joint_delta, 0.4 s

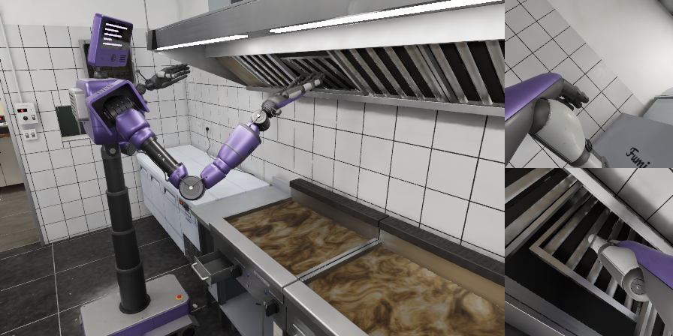R joints 27 34 11 101 -24 3 -120, 818 -716 1837, 18 0 98, 98 -1 -18, 52, tips 98 182 130, 47 251 169, 8 269 177, -31 254 170, -69 211 155. L joints 20 27 25 140 49 -54 82, 658 431 1794, 62 -77 15, -70 -63 -34, 168, tips 26 19 216, 37 -182 218, 7 -183 219, -22 -184 213, -49 -181 180. Torso joints 804. Camera -252 -1957 1845, 51 80 -32, 84 -55 -3

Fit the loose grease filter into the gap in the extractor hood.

R517585445515527423544499t499500500i500499500m499499501r500500500l499504494 L500500500499501501499500i500500500r500500500
